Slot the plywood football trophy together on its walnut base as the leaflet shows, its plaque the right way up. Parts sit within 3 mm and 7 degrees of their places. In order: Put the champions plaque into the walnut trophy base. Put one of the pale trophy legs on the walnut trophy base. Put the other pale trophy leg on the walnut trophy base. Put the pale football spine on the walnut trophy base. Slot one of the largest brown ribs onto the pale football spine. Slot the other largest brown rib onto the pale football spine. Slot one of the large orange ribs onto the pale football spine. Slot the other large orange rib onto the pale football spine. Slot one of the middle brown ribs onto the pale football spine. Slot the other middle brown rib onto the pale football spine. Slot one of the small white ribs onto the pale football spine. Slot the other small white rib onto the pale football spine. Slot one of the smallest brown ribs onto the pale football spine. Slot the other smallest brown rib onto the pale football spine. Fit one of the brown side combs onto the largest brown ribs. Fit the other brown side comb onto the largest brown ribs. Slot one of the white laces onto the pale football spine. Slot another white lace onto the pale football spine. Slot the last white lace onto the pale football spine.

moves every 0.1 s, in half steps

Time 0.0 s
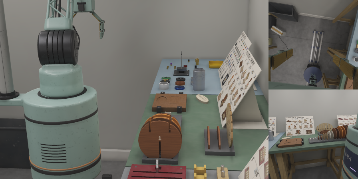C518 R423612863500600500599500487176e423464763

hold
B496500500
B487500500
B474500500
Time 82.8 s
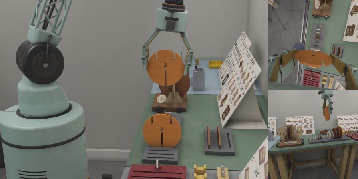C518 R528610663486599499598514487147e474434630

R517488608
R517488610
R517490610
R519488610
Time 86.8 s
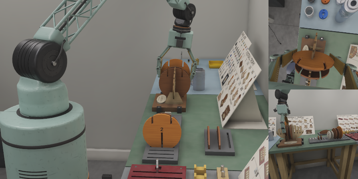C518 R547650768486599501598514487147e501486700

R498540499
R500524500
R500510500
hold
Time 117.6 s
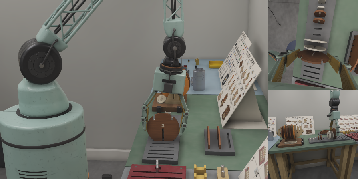C518 R524665638486599502598514487128e522464633

R500486500
R500470500
R500446500
R500422500
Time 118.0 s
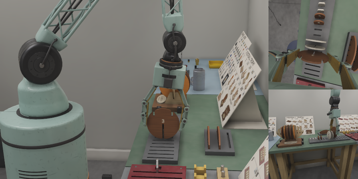C518 R524658639487599502598513487128e516457631

R501404504499500502500
R504400517
R506406539
R511420563
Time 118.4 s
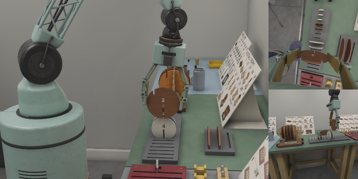C518 R524636642487599502598513486128e495443627

R516440583
R518454596
R519460602
R519462602
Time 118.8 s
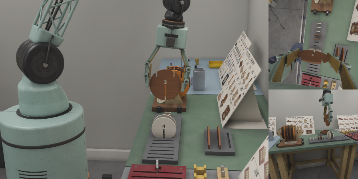C518 R528625662486599499598513486128e485439635

R519464602
R519464602
R517462602
R517464602
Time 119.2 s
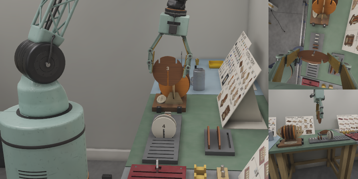C518 R532616684486599500598514487128e482440644

R518464604
R518464604
R519464602
R519464602
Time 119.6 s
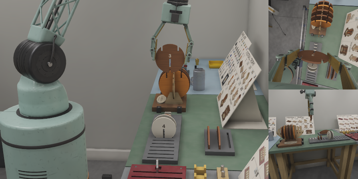C518 R536607706486599500598514486128e481443652

R519464602
R519466602
R519476602
R517496595
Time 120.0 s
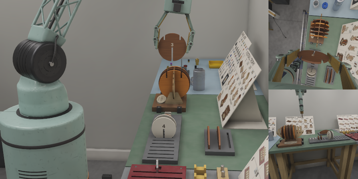C518 R541600728486599500598514486128e482447662

R513526578
R510552556
R505570534
R502568517
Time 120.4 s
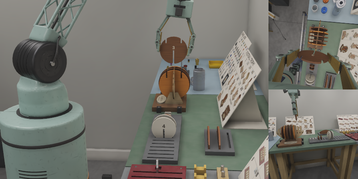C518 R543609740485599500598515487128e488456673

R500550506
R500530500
hold
hold
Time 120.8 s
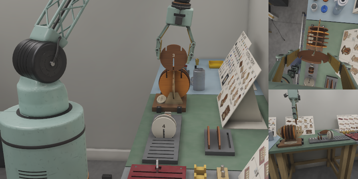C518 R543617741486599502598514487128e490458675

hold
hold
R501508502
R501516502501500498500
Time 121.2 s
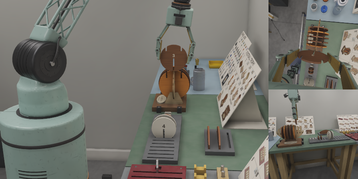C518 R543617741486599502598514487128e490459675

R502520501
R499520498
R501528498
R500538500
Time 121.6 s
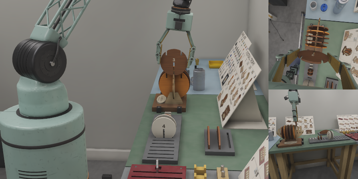C518 R543623741487599502598513487128e492460677

R500550500
R498556499
R500560500
R500558500
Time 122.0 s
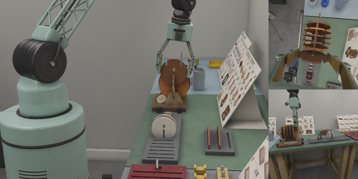C518 R543636741486599501598514487128e496466681

R500558500
R500560500
R498556499
R498550499
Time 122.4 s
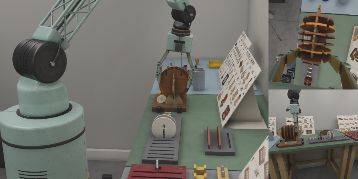C518 R543649741486599501598514487128e501473686

R500534500
R500522500
hold
hold
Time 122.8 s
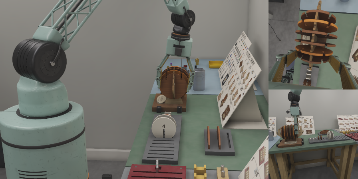C518 R543653741487599502598513487128e503476688

R500502500
hold
R500502500500500500514
hold
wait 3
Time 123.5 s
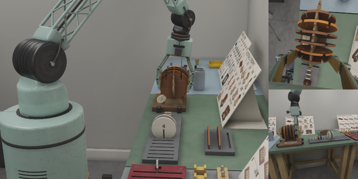C518 R543653741487599502598513487132e503476688

hold
hold
hold
R500498500
R502490499
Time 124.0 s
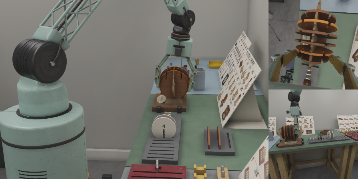C518 R543653741487599502598513487143e503476688

R504476499
R506454500
R506434500
R506414500
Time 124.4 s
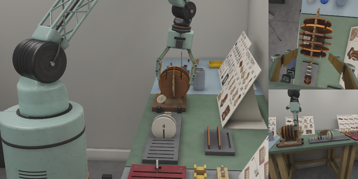C518 R544641741487599502598513487143e500471684

R507402498
R501400488498500501500
R498404475
R493422457
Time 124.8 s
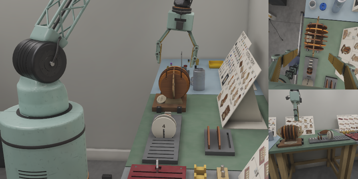C518 R545619737488599502598512487143e492459674

R489444437499500502469
R485474415
R484500403497500503500
R483522400
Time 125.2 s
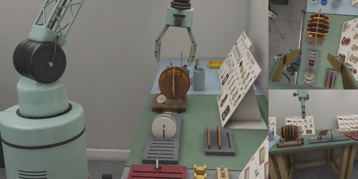C518 R541615718487599503598513487127e487450662

R481532400
R481534400
R482534402
R482536402
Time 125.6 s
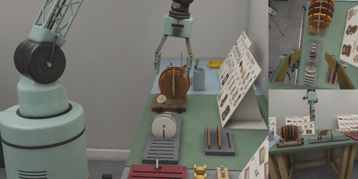C518 R537623697487599503598514486112e488446653

R482538402
R482536402
R482536404
R480536402
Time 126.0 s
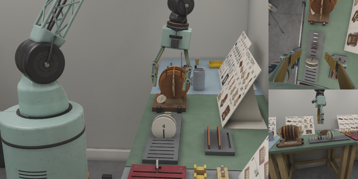C518 R533631675486599503598514487112e492445644

R480536402
R482536402
R482538404496498501500
R483548413
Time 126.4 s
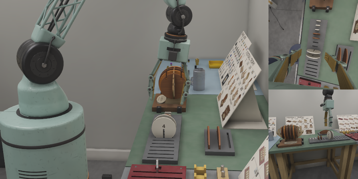C518 R529639654486599503598514487112e497446635

R486560428
R489578456
R490590481
R491588496496500499500
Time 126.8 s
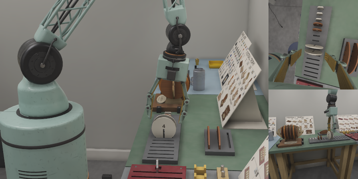C518 R526657646485599502598515487112e512456634

R490574499
R492552500
R496530499
R498512499
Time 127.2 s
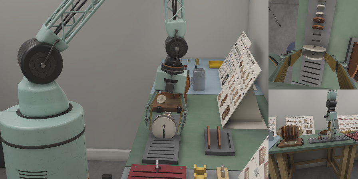C518 R525667646486599502598515487112e522466639

hold
R500500500
hold
hold
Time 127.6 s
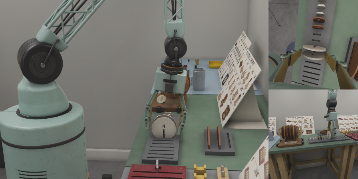C518 R525667646486599502598514487112e523466639

hold
R500500500500500500460
R500500500500500500460
R500500500500500500460
R500500500500500500460
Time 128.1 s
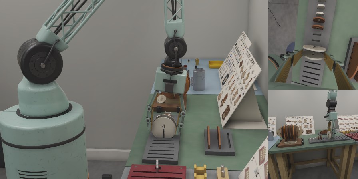C518 R525667646486599502598514487098e523466639

R500500500500500500490
R500500500500500500490
R500496500500500500490
R500486500
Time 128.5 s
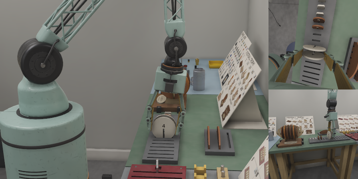C518 R525666646486599502598514487098e522465639

R500466500
R500442500
R499422502
R501408504
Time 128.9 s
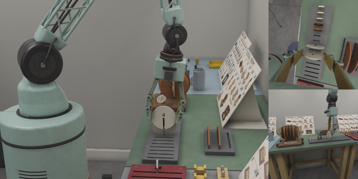C518 R525652646487599502598513487098e512455635

R502402515
R504404532
R509416554
R513434576
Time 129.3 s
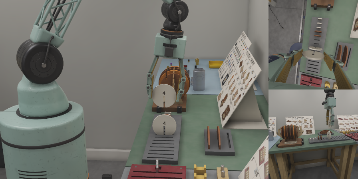C518 R526632655487599501598513487097e492442633

R516456591
R517472602
R516478603
R518482606
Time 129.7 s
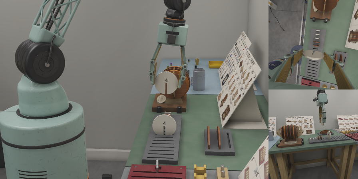C518 R530625676486599499598514487098e487442642

R518482606
R518482604
R516482603
R516484605
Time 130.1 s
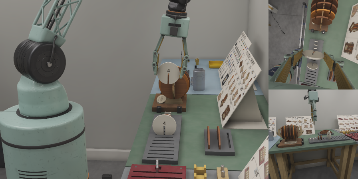C518 R534621699486599500598514487098e486445652

R518482606
R518482606
R516482605
R516482605
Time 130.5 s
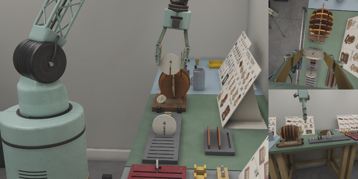C518 R538616721486599500598514487098e487450663

R516482605
R518484606
R518484606
R518484606
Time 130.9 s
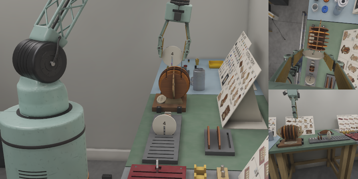C518 R542612744486599500598514487098e488457674

R518484606
R516484605
R516484603
R516488603
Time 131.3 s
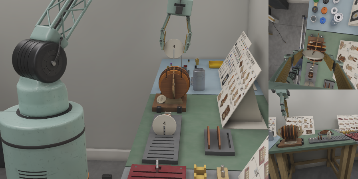C518 R546607766486599500598514487098e490466686

R517504595
R512528580
R508550558
R505564534
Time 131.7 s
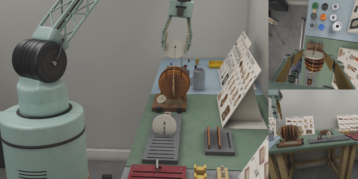C518 R549614781485599500598514487098e494478698

R504560516
R501544504
R498524499
R500510500502500501500
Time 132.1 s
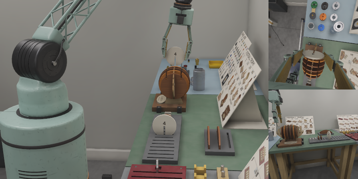C518 R549622783486599502598514487098e496482700

hold
hold
hold
R500504500499500498500
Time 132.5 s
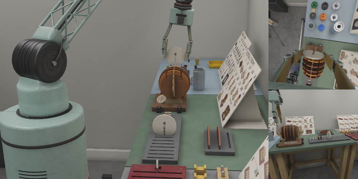C518 R549622783485599502598515487098e496482700

R498506499497500495500
R498506499498500493500
R500506500497500495500
R500508500
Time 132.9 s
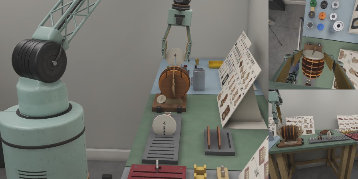C518 R549624782489599500599511487098e495482701

R500516500499500498500
R500522500
R499530502
R500544500
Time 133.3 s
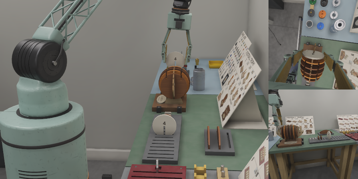C518 R549629782490599499599510487098e495484703

R500556500
R500562500
R500562500
R500558500
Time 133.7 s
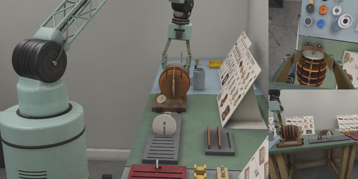C518 R549643782489599499599511487098e498490706

R500554500
R500540500
R500522500
R500510500
